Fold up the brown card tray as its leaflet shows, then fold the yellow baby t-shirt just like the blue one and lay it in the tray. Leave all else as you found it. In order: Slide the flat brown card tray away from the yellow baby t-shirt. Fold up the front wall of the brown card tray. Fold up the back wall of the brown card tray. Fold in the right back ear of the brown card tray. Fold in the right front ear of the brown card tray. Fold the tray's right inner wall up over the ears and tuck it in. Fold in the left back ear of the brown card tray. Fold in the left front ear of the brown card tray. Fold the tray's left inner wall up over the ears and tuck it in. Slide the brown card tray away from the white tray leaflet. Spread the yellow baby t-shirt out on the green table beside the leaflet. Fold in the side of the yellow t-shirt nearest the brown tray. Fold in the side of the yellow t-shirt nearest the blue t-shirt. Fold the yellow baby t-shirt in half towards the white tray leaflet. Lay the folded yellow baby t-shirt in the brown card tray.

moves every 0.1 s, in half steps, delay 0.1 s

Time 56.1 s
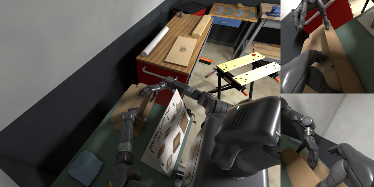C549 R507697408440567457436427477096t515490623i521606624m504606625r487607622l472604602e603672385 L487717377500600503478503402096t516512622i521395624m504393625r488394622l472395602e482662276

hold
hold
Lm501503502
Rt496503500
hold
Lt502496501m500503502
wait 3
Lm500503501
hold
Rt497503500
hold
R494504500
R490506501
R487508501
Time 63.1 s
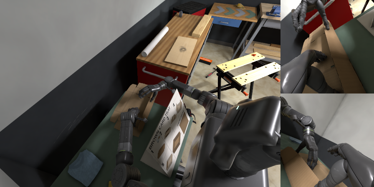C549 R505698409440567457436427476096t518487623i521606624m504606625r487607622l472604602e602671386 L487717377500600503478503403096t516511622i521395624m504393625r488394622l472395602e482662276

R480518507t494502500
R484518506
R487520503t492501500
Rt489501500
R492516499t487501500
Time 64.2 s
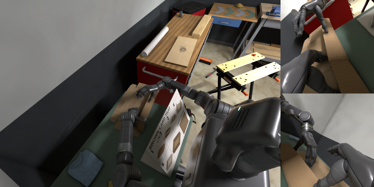C549 R503700410441569458434429477096t520488623i521606624m504606625r487607622l472604602e598672387 L487717377500600503478503402096t516511622i521395624m504393625r488394622l472395602e482662276

Rt481501498
Rt480501498 Lm502505501
R495512497499498508500t479501497 Lm502506501
R499508493499496511500
R512500489t479501497
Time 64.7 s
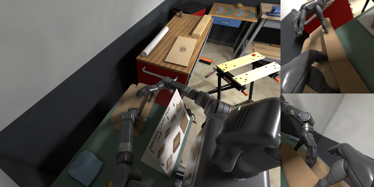C549 R503700409440568457435428477096t516488623i521606624m504606625r487607622l472604602e599672386 L487717377500600503478503402096t516511622i521395624m504393625r488394622l472395602e482662276

R522492489501498510500
R529488488 Lm501506502
R535490485t492499498
R532494485t498498499e536492492
R526500488t503498500
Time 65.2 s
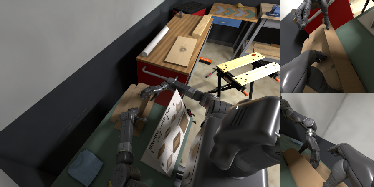C549 R511697406438565457438425476096t499489621i521606624m504606625r487607622l472604602e608671384 L487717378500600503478503402096t517512622i521395624m505394625r488394622l472395602e482662276

R520504490t506498501
R519504491t507499501 Lt502496501
R510502494t509500501
Rt509500501
Rt507501501 Lm500505502
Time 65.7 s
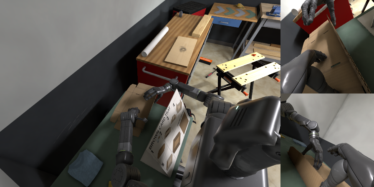C549 R515698404438565457438425476096t511487622i521606624m504606625r487607622l472604602e612671382 L487717378500600503478503402096t517512622i521395624m504394625r488394622l472395602e482662276

R497500500t504500501
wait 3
Lt502496501
hold
hold
Lt501496501m500505503
hold
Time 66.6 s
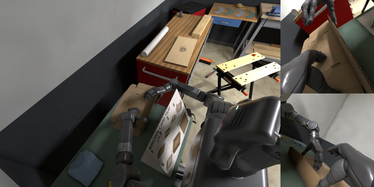C549 R515698404438565456438425476096t515487623i521606624m504606625r487607622l472604602e612671382 L487717378500600503478503402096t516512622i521395624m504394625r488394622l472395602e482662276

R497494500
R499478498
R500464500 Lm501505501
R502460499
R498466501503496497500
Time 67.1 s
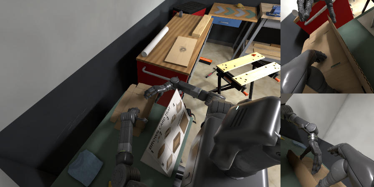C549 R516692404438565457438425476096t515487623i521606624m504606625r487607622l472604602e614669383 L487717378500600504478504402096t516512622i521395624m504394626r488394622l472395602e482662276

R492484507509488492500 Lm501504501
R489498512514482488500e473468539
R489502515517480485500
R489502515517478485500
R489504512517478485500
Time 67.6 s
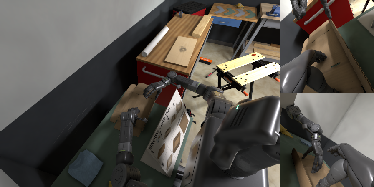C549 R515690407452576456437435458096t515487623i521606624m504606625r487607622l472604602e608662391 L487717378500600503478503402096t516512622i521395624m504394625r488394622l472395602e482662276

R489504512517480485500
R491502514518480484500
R491502514517480485500
R489504512517478485500
R489504512517478485500
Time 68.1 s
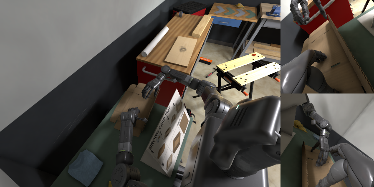C549 R514692410471587461439452437096t515487623i521606624m504606625r487607622l472604602e597657397 L487717378500600503478503402096t516512622i521395624m504394625r488394622l472395602e482662276

R489504512517480485500
R491510511514484488500
R494526505508490493500
R496540501 Lm500504501
R497548500
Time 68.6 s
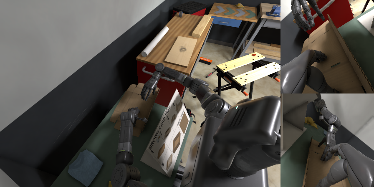C549 R513697413482593467444463426096t515487623i521606624m504606625r487607622l472604602e588657399 L487717378500600503478503402096t516512622i521395624m504394625r488394622l472395602e482662276

R497548500
R499548498 Lm500504502
R499540498 Lt500496500
hold
R497504500 Lt500496501m500504502
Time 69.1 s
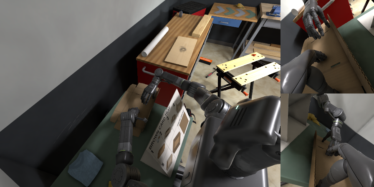C549 R513708412482593467444463426096t515487623i521606624m504606625r487607622l472604602e585661397 L487717377500600503478503402096t516512622i521395624m504393625r488394622l472395602e482662276

Lm500504502
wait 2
L496526490
L498520489
L496514490
L498512491
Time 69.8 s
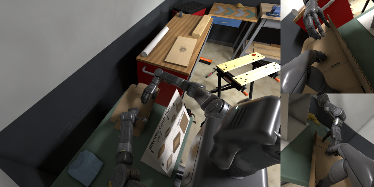C549 R513708413482593467444463426096t515487623i521606624m504606625r487607622l472604602e585661397 L487717377500600503478503402096t516511622i521395624m504393625r488394622l472395602e482662275

L498508491
hold
L499506493
hold
Lm501506501
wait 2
Lt500498500m501507501
R502498499
R510498496 L499504493
R519498491 Lm500507501
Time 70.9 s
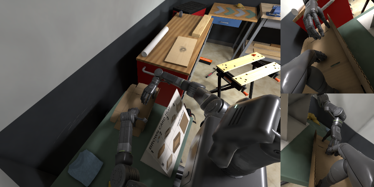C549 R513708413482593467444463426096t515487623i521606624m504606625r487607622l472604602e586661397 L487717377501600503478503402096t516509623i521395624m504393625r488394622l472395602e481662275

R525500489
R525498489 L499506496m500507501
R526498490t501500500e531490502 Lt500500501
R526500490t503499500 Lt499501501
R526500490 Lm499505501
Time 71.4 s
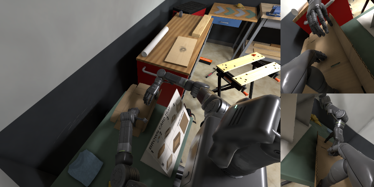C549 R519708411482593467444463426096t512490623i521606624m504606625r487607622l472604602e594659397 L487717377501600503478503403096t515509623i521395624m505395625r488394622l472395602e482663275

R526500490t505497499 L496506493
R526500490t506496499 L496506493m498504501
R526500490t506495499 Lt501500499m498503501
R526500490500502500500t506494499 Lm498502501
R525500492 Lt502501499m498502501
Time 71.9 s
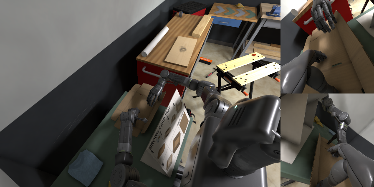C549 R525708409482593467444463426096t514491624i521606624m504606625r487607622l472604602e602657396 L488716377501600503478503403096t515508623i521395624m505396626r488394622l472395602e481663275

R517500493t505493498 Lt502500500
R509500498t505492497 Lt501499500m498502500
Rt505491497
hold
Rt504490497
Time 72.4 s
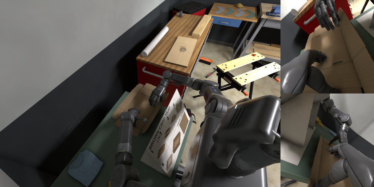C549 R528708408481593467444462426096t517491624i521606624m504606625r487607622l472604602e604657396 L488717377501600502478502403096t516507623i521395624m504395625r488394622l472395602e481662275

Rt503490497 Lt500500501m499502501
Rt502490496
Rt502489496 Lm499501501
hold
Rt501489496 Lt499501499
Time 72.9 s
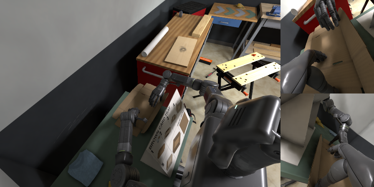C549 R528708407481593467444462426096t517490624i521606624m504606625r487607622l472604602e604657396 L488716377501600502478502403096t517507624i521395624m504394626r488394622l472395602e482662275

Rt501489496 L496506495
Rt501489496
R494484505t501489496
R484466509
R478454511t500498499 L495504494t499501500m500502500
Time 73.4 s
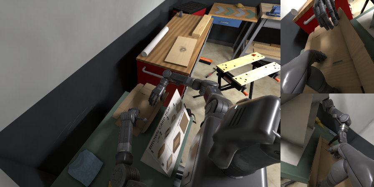C549 R526705409482593467444463426096t517479620i521606624m504606625r487607622l472604602e603656397 L488716377501600502478502403096t516507623i521395624m503394626r488394622l472395602e482662275

R478454511t498507503
R479456513t498509503 Lt499500500
R481454514
R482454513 L498506494
R484456512
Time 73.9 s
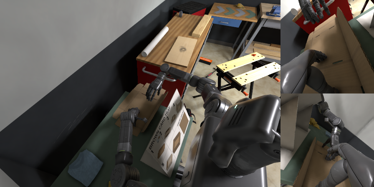C549 R521693413482593467444463426096t515488623i521606624m504606625r487607622l472604602e598653399 L488717377501600502478502402096t516507623i521395624m504393625r488394622l472395602e481662275

R488470508 L498504494t498500500
R494488502
hold
L496506495
hold
Lm500502501
L495504494
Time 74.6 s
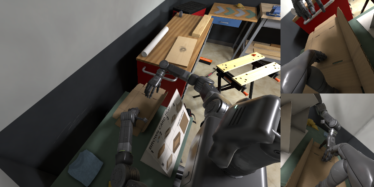C549 R520690414482593467444463426096t515488623i521606624m504606625r487607622l472604602e596653400 L488717377501600502478502402096t516508623i521395624m504393625r488394622l472395602e482662275

hold
R500496497
R502496496
hold
hold
